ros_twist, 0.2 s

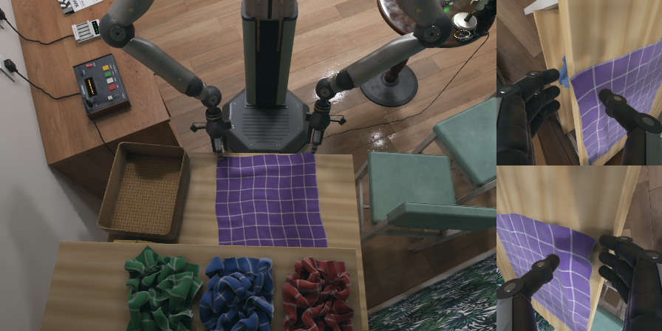R 477 -186 786, 55 9 -83, -82 -13 -56, 49, tips 0 -34 145, 23 33 147, 0 33 147, -23 32 147. L 438 181 785, 53 -8 -84, 83 -14 54, 49, tips 0 34 145, 23 -33 147, 0 -32 147, -23 -33 147. Base. Camera 1026 -31 2008, -38 -3 -93, -3 100 -3

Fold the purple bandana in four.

right_twist: {linear: {x: -0.020, y: 0.002, z: 0.058}, angular: {x: -0.04, y: 0.28, z: -0.13}}
right_gripper: {position: 0.050}
right_thumb: {thumb_x: 0.000, thumb_y: 0.000, thumb_z: 0.000}
right_index: {index_x: 0.000, index_y: 0.000, index_z: 0.000}
right_middle: {middle_x: 0.000, middle_y: 0.000, middle_z: 0.000}
right_ring: {ring_x: 0.000, ring_y: 0.000, ring_z: 0.000}
left_twist: {linear: {x: -0.016, y: -0.001, z: 0.061}, angular: {x: 0.04, y: 0.26, z: 0.18}}
left_gripper: {position: 0.050}
left_thumb: {thumb_x: 0.000, thumb_y: 0.000, thumb_z: 0.000}
left_index: {index_x: 0.000, index_y: 0.000, index_z: 0.000}
left_middle: {middle_x: 0.000, middle_y: 0.000, middle_z: 0.000}
left_ring: {ring_x: 0.000, ring_y: 0.000, ring_z: 0.000}
cmd_vel: {linear: {x: 0.000, y: 0.000}, angular: {z: 0.00}}
